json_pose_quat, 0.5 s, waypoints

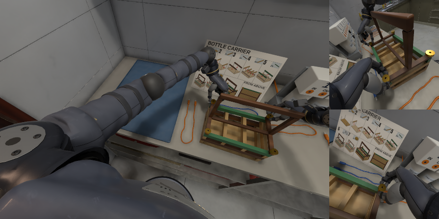R 611 -297 137, -1 27 -96, 100 3 0, 17, tips 14 31 124, 24 63 126, 6 62 125, -10 41 58, -21 41 52. L 594 -30 138, -28 0 -96, 1 100 0, 18, tips 15 -30 124, 24 -64 125, 7 -63 125, -9 -41 57, -21 -40 52. Base. Head 25 55. Camera 116 29 644, 52 24 -82, 42 -91 0
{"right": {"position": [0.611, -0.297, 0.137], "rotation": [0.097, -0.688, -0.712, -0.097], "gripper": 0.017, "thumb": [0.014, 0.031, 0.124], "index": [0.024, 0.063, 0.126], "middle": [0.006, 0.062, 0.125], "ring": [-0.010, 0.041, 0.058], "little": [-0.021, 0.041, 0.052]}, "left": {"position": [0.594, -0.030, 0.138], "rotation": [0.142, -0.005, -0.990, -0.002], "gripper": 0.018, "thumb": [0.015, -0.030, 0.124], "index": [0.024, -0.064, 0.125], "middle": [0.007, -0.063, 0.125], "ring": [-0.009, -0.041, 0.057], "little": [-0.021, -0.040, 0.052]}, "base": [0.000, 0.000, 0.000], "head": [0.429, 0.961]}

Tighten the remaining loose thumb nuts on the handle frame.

{"right": {"position": [0.612, -0.296, 0.138], "rotation": [0.096, -0.696, -0.705, -0.099], "gripper": 0.002, "thumb": [0.017, 0.038, 0.122], "index": [0.023, 0.057, 0.125], "middle": [0.006, 0.059, 0.124], "ring": [-0.010, 0.043, 0.056], "little": [-0.021, 0.042, 0.051]}, "left": {"position": [0.594, -0.029, 0.138], "rotation": [0.138, -0.012, -0.990, -0.004], "gripper": 0.003, "thumb": [0.015, -0.040, 0.122], "index": [0.023, -0.059, 0.124], "middle": [0.006, -0.057, 0.124], "ring": [-0.010, -0.043, 0.056], "little": [-0.022, -0.042, 0.051]}, "head": [0.431, 0.959]}
